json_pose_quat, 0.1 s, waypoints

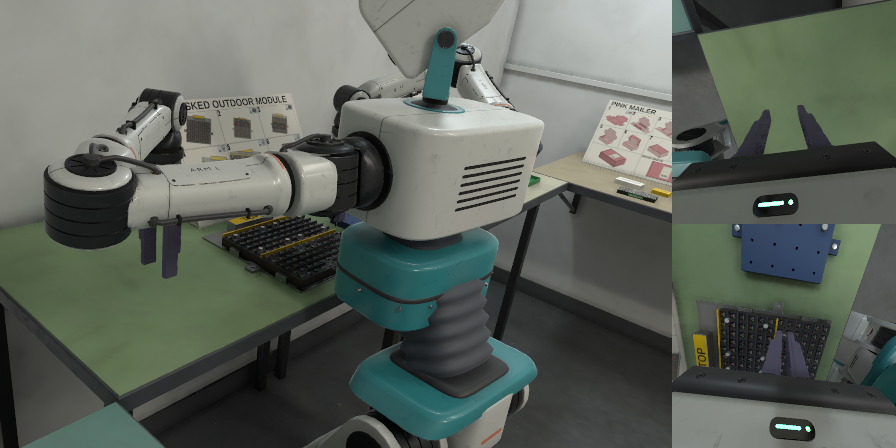R 356 -99 80, 0 -1 -100, -99 -14 0, 8. L 300 360 91, 0 0 -100, 99 14 0, 50. Base. Camera -501 755 551, 66 -65 -38, -66 -74 13
{"right": {"position": [0.356, -0.099, 0.080], "rotation": [0.005, 0.756, -0.654, 0.003], "gripper": 0.008}, "left": {"position": [0.300, 0.360, 0.091], "rotation": [0.000, 0.655, 0.755, 0.002], "gripper": 0.050}, "base": [0.000, 0.000, 0.000]}

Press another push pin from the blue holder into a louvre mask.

{"right": {"position": [0.351, -0.022, 0.080], "rotation": [0.001, 0.756, -0.655, 0.003], "gripper": 0.000}, "left": {"position": [0.300, 0.359, 0.090], "rotation": [0.001, 0.656, 0.755, -0.002]}, "base": [0.000, 0.000, -0.001]}
